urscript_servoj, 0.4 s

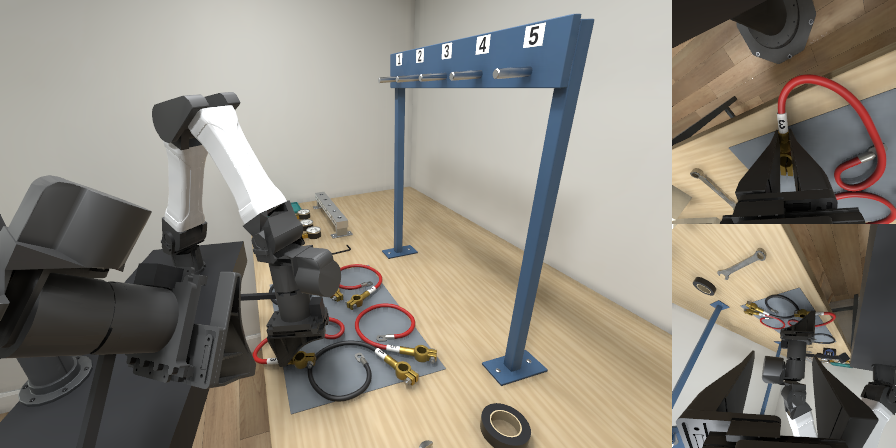R joints 44 -42 147 24 84 -18, 242 -117 201, 48 61 -63, -85 49 -17, 75. L joints 41 25 122 23 86 29, 279 69 17, 8 -16 -98, 21 97 -14, 13. Camera 361 -406 482, 7 92 -40, 99 -10 -6
servoj([0.7729, -0.7339, 2.5674, 0.4225, 1.4680, -0.3059]) # right
rq_move(0) # right
servoj([0.7104, 0.4397, 2.1339, 0.4033, 1.5035, 0.5070]) # left
rq_move(211) # left

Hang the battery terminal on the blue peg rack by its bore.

servoj([0.7093, 0.2598, 2.1338, 0.4933, 1.5403, 0.5074]) # left
rq_move(245) # left
